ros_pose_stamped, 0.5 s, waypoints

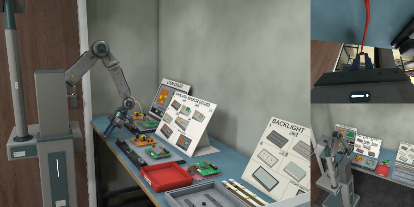R 74 -285 863, -1 62 -78, -96 -21 -15, 14. Base. Camera -1560 -15 1431, 92 -32 -23, -33 -94 0
pose: {position: {x: 0.0738, y: -0.2853, z: 0.8626}, orientation: {x: -0.752, y: 0.571, z: 0.205, w: 0.258}}
gripper: {position: 0.0136}
base: {forward: 0.0000, left: 0.0000, turn_left: 0.000}

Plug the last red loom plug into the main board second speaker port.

pose: {position: {x: 0.0907, y: -0.3625, z: 0.9516}, orientation: {x: -0.886, y: 0.434, z: 0.093, w: 0.135}}
gripper: {position: 0.0000}
base: {forward: 0.0001, left: 0.0000, turn_left: 0.000}
